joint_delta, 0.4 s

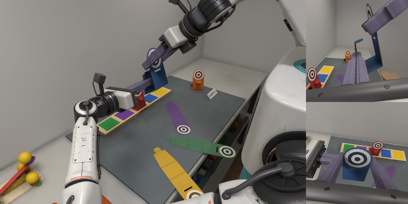R joints 141 20 -109 112 -92 72 93, 498 -40 1176, 71 0 -70, 0 -100 -1, 67. L joints 56 34 -54 84 -39 52 -62, 520 -31 1097, 0 -100 -1, -97 0 23, 0. Torso joints 364. Base. Camera 102 443 1412, 54 -65 -53, -77 -64 -1

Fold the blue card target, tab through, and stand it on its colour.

R490502494497489490502494 L488490524497480513347500 T499 B500500500
